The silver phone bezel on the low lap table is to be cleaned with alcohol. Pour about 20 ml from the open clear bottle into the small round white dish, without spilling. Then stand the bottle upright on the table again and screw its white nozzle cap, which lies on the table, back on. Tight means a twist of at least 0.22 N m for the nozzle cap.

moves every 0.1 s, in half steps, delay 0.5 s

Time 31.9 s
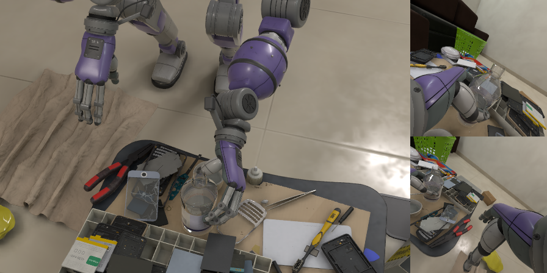C549 R456710461500600501474501403096t515488623i521606624m504606625r487607622e394647514 L504734413431551448441502581058t516489624i520417625m504415625r487417621e554698524

hold
hold
hold
hold
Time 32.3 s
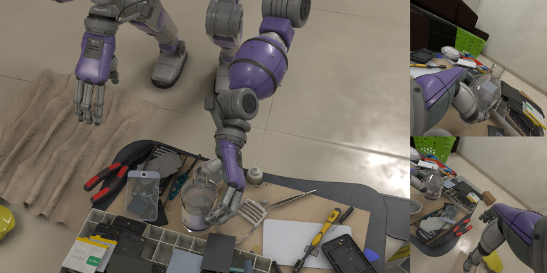C549 R456710461500600501474501403096t515488623i521606624m504606625r487607622e394647514 L504734413431551448441502581058t516489624i520417625m504415625r487417621e554698524

hold
hold
hold
Lt501470494i500518498m501511499r500504500
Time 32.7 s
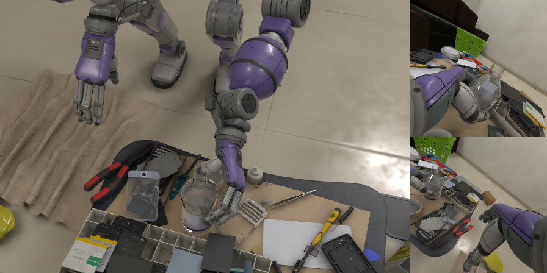C549 R456710461500600501474501403096t515488623i521606624m504606625r487607622e394647514 L504734413431551448441502581058t516489624i520417625m504415625r487417621e554698524

Lt500490499i500506500m500504500r500501500
Lt500501500i500499500m500499500r500499500
Lt500501500i500499500m500499500r500499500
Lt501500500i500498500m500498500r500498500
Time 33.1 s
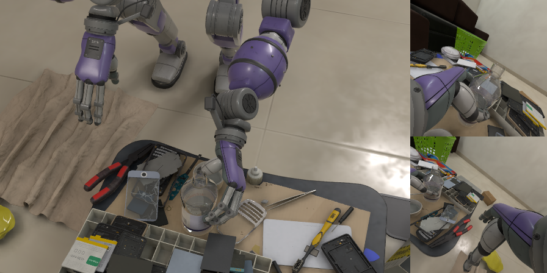C549 R456710461500600501474501403096t515488623i521606624m504606625r487607622e394647514 L504734413431551448441502581058t516489624i520417625m504415625r487417621e554698524

Lt501500500i500498500m500498500r500497500
Lt500504500i500495500m500495500r500494500
Lt499510500i500489500m500489500r500489500
Lt498514500i500487500m500487500r500488500
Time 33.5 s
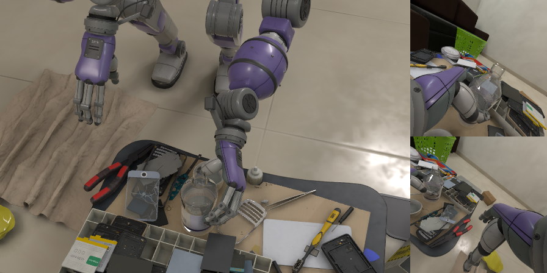C549 R456710461500600501474501403096t515488623i521606624m504606625r487607622e394647514 L504734413431551448441502581063t516492624i521416625m504414625r487416621e554698524

Lt499508500i500493500m500492500r500493500
Lt500502500i500499500m500499500
Lt500498500m500503500
hold
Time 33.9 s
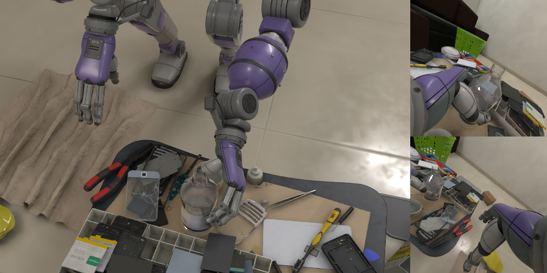C549 R456710461500600501474501403096t515488623i521606624m504606625r487607622e394647514 L504734413431551448441502581070t517495624i521411625m504410625r487411621e554698524

Lt500499500
L502500501
R503502497497502497500 L507498505
R509504493496506494500 L513498510
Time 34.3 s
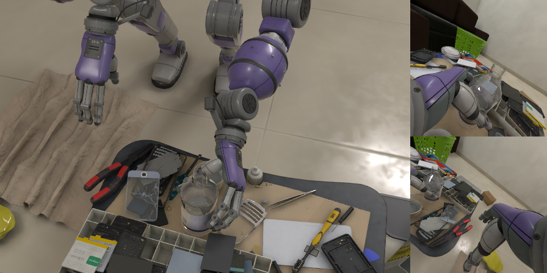C549 R456710461500600501474501403096t515488623i521606624m504606625r487607622e394647514 L504734413431551449441502581089t515505625i521402625m504400626r487402622e554698524

R516506487493510491500 L523492518
R523506481488512487500 L533488524501502498500
R531510476486516481500 L542484530500504494500
R535512471483520478500 L541484532501508492500
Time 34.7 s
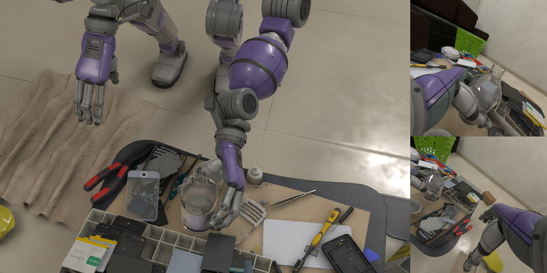C549 R456710461500600500474500403096t515488623i521606624m504606625r487607622e394647514 L504734413431551448441502581086t515504625i521402625m504402626r487402622e554698524

R538514470482522475500e525508480 L534486529502514486500
R542514472482522475500e533452444 L529490525504520480500
R541512469482522475500e553410418 L524494521503522476500
R539514468482524475500e574402414 L521496517504524474500
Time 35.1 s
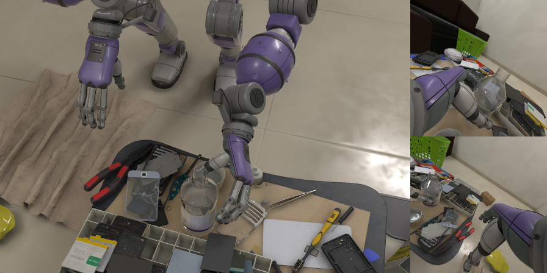C549 R460711458507600495468497405096t515488623i521606624m504606625r487607622e396650514 L509733416431552449441502581086t515504625i521402625m504402626r487402622e559697527

R536514469482524475500e588422428 L517496516504526474500
R537514468482524475500e597448442 L517496516503528471500
R539514468482524475500e595470457 L517496518503528471500
R539514468482524475500e586490470 L517496518505526472500
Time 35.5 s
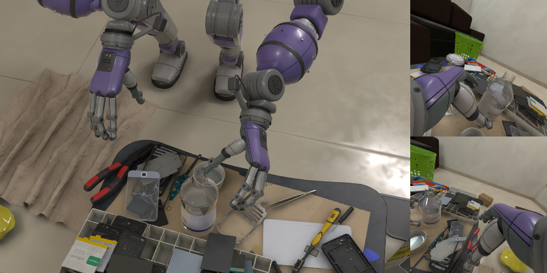C549 R470714450523595478451492413096t515488623i521606624m504606625r487607622e405644503 L517730423433561458451507587086t515504625i521403625m504402626r487402622e578690527

R541514469482524475500e579510480 L517496518505526472500
R540516471482522475500e569524489 L517496516505526472500
R543518470482522475500e567532495 L517496516504526469500
R540516471482522475500e563538500 L517498518504526469500
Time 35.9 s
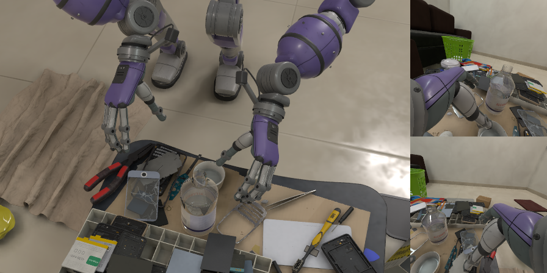C549 R478717443534585461436491424096t515488623i521606624m504606625r487607622e423632491 L521730427441575471471514595086t515504625i521403625m504402626r487402622e591680520

R536512476485520479500e550534503 L514498519505526472500
R530510480487516484500e541532506 L517498518505526472500
R521508485491510490500e530526506 L515496517505526472500
R513506490494506493500e517516505 L515498517505526472500
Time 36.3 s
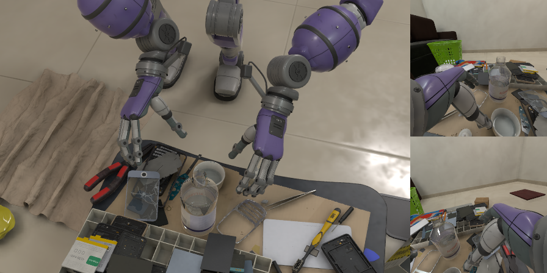C549 R487720435540572444423494436096t515488623i521606624m504606625r487607622e439636488 L526730431454587483492515599086t515504625i521403625m504402626r487402622e599668512

R506502496498504495500e506508502 L514498519505526472500
L512498518504524474500
L511498515503522476500
L508500512504520480500
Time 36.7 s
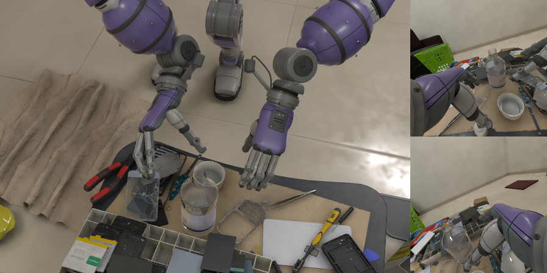C549 R494722430541560431415499448096t515488623i521606624m504606625r487607622e448643488 L530730436471595493513512598086t515504625i521403625m504402626r487402622e602660507

L507500509502514486500
L506498507501508492500
hold
L500500500
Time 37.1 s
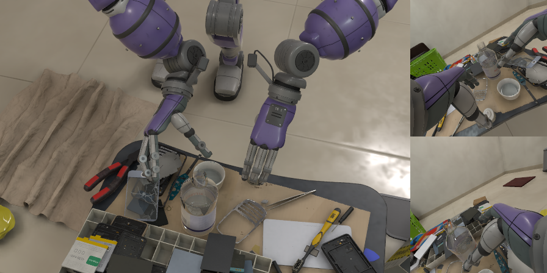C549 R495722429541557429414500450096t515488623i521606624m504606625r487607622e449644489 L533729439488599499531505595086t515504625i521402625m504402626r487402622e604656504

hold
hold
hold
Lt500501500i501499500r501501500
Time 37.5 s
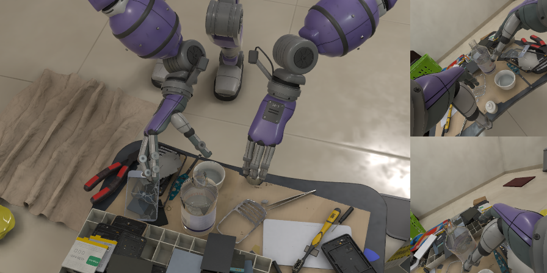C549 R495722429541557429414500450096t515488623i521606624m504606625r487607622e449644489 L535729442499600501541499591086t515504625i521402625m504402626r487402622e604654503

Lt500503500i502496500m501497500r500518498
Lt500506499i502493499m502494500r501547482
Lt500507499i502493499m502492500r502554458
Lr503537452
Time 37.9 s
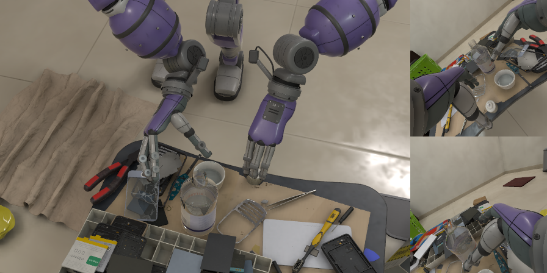C549 R495722429541557429414500450096t515488623i521606624m504606625r487607622e449644489 L535729441499600501541499591086t515504625i521402625m504402626r487402622e604654503

Lt500503499
Lr501502486
Lr500500494
Lr500499495
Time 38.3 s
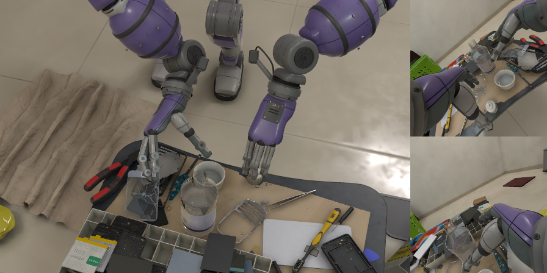C549 R495722429541557429414500450096t515488623i521606624m504606625r487607622e449644489 L535729441499600501541499591095t515508624i523397625m505398626r487437613e604654503

hold
hold
hold
hold
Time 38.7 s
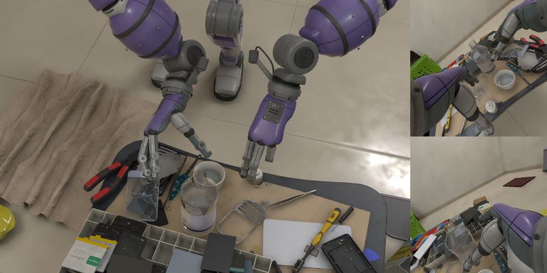C549 R495722429541557429414500450096t515488623i521606624m504606625r487607622e449644489 L535729441499600501541499591096t515512623i524394624m506394626r490461570e604654503

hold
hold
hold
hold
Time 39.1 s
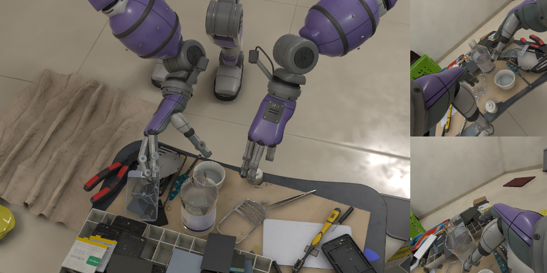C549 R495722429541557429414500450096t515488623i521606624m504606625r487607622e449644489 L535729441499600501541499591096t515512623i524394624m506394626r490460566e604654503

hold
hold
hold
hold
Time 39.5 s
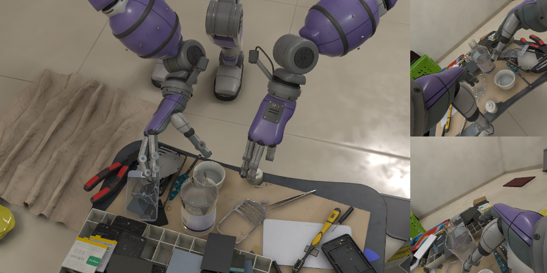C549 R495722429541557429414500450096t515488623i521606624m504606625r487607622e449644489 L535729441499600501541499591096t515512623i524394624m506394626r490460566e604654503

hold
hold
hold
hold
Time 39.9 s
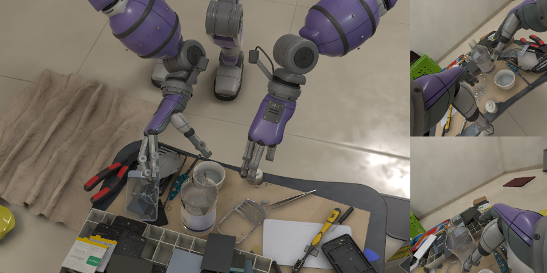C549 R495722429541557429414500450096t515488623i521606624m504606625r487607622e449644489 L535729441499600501541499591096t515512623i524394624m506394626r490460566e604654503

hold
hold
hold
hold
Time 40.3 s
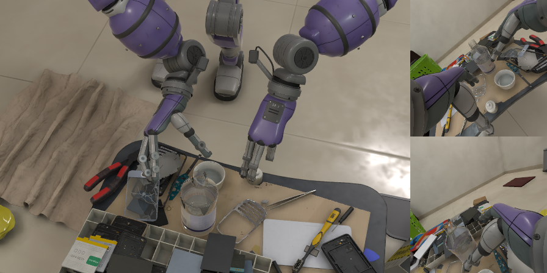C549 R495722429541557429414500450096t515488623i521606624m504606625r487607622e449644489 L535729441499600501541499591096t515512623i524394624m506394626r490460566e604654503

hold
hold
hold
hold
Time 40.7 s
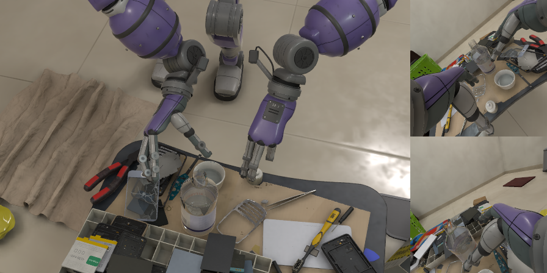C549 R495722429541557429414500450096t515488623i521606624m504606625r487607622e449644489 L535729441499600501541499591096t515512623i524394624m506394626r490460566e604654503

hold
hold
hold
hold
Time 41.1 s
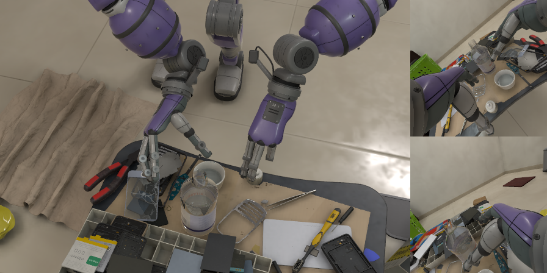C549 R495722429541557429414500450096t515488623i521606624m504606625r487607622e449644489 L535729441499600501541499591096t515512623i524394624m506394626r490460566e604654503

hold
hold
hold
hold
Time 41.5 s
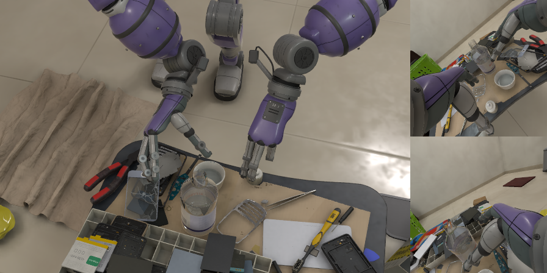C549 R495722429541557429414500450096t515488623i521606624m504606625r487607622e449644489 L535729441499600501541499591096t515512623i524394624m506394626r490460566e604654503

hold
hold
hold
hold
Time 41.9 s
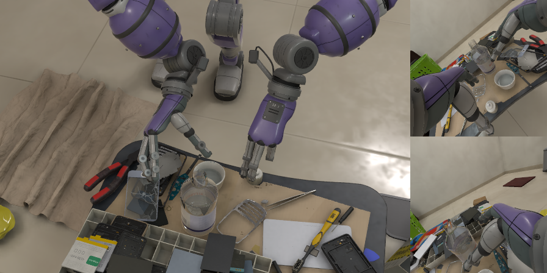C549 R495722429541557429414500450096t515488623i521606624m504606625r487607622e449644489 L535729441499600501541499591096t515512623i524394624m506394626r490460566e604654503

hold
hold
hold
hold
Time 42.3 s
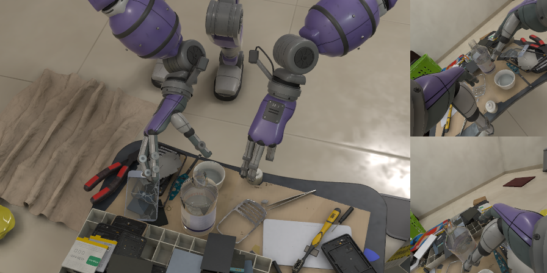C549 R495722429541557429414500450096t515488623i521606624m504606625r487607622e449644489 L535729441499600501541499591096t515512623i524394624m506394626r490460566e604654503

hold
hold
hold
hold
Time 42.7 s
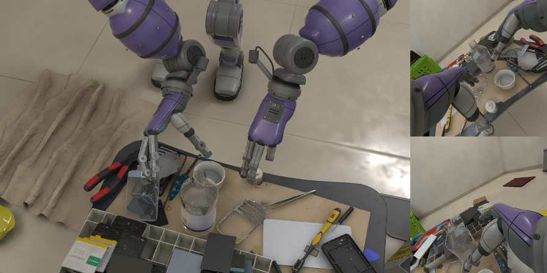C549 R495722429541557429414500450096t515488623i521606624m504606625r487607622e449644489 L535729441499600501541499591096t515512623i524394624m506394626r490460566e604654503

hold
hold
hold
hold
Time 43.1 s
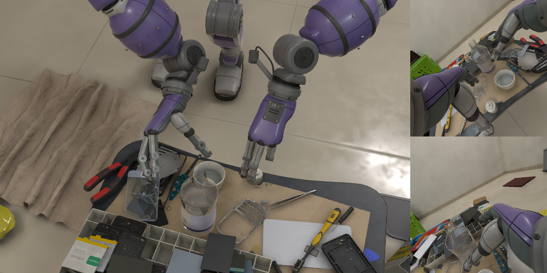C549 R495722429541557429414500450096t515488623i521606624m504606625r487607622e449644489 L535729441499600501541499591096t515512623i524394624m506394626r490460566e604654503

hold
hold
hold
hold
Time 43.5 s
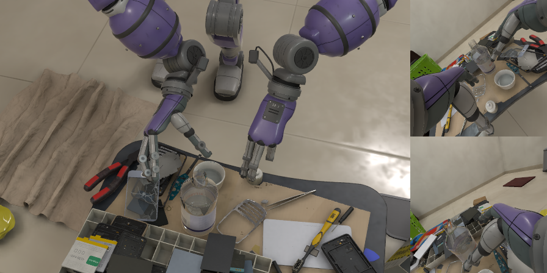C549 R495722429541557429414500450096t515488623i521606624m504606625r487607622e449644489 L535729441499600501541499591096t515512623i524394624m506394626r490460566e604654503

hold
hold
hold
hold
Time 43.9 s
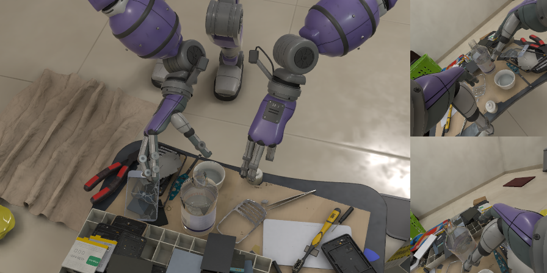C549 R495722429541557429414500450096t515488623i521606624m504606625r487607622e449644489 L535729441499600501541499591096t515512623i524394624m506394626r490460566e604654503

hold
hold
hold
hold
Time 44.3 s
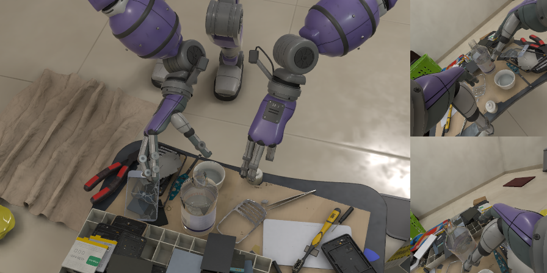C549 R495722429541557429414500450096t515488623i521606624m504606625r487607622e449644489 L535729441499600501541499591096t515512623i524394624m506394626r490460566e604654503

hold
hold
hold
hold
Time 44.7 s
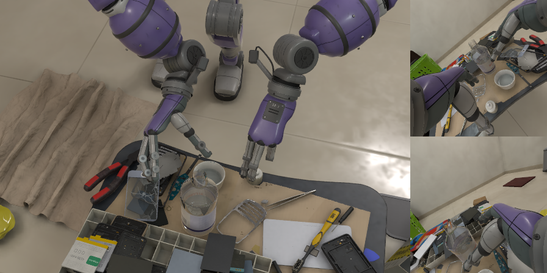C549 R495722429541557429414500450096t515488623i521606624m504606625r487607622e449644489 L535729441499600501541499591096t515512623i524394624m506394626r490460566e604654503

hold
hold
hold
hold
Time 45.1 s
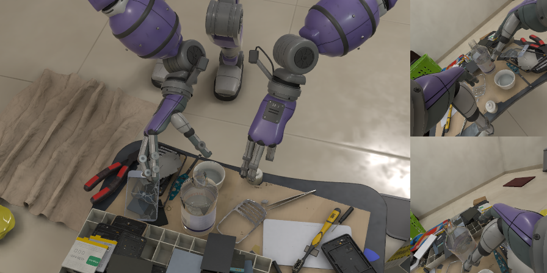C549 R495722429541557429414500450096t515488623i521606624m504606625r487607622e449644489 L535729441499600501541499591096t515512623i524394624m506394626r490460566e604654503

hold
hold
hold
hold
